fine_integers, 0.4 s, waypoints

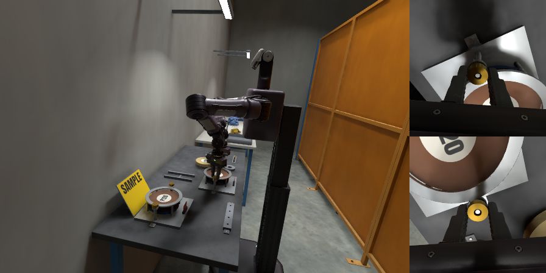R 263 -79 99, 1 0 -100, 96 -28 1, 27. L 263 121 99, 0 0 -100, 87 -50 0, 27. Base. Camera 134 1224 624, 18 -95 -25, -98 -20 7
26255,-7883,9862,25102,18835,62,2705,26315,12130,9851,27176,15743,-55,2710,0,0,0

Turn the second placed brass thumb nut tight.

26252,-7885,9910,29498,10825,56,4235,26323,12168,9901,30572,7218,-95,4240,-1,-13,-2
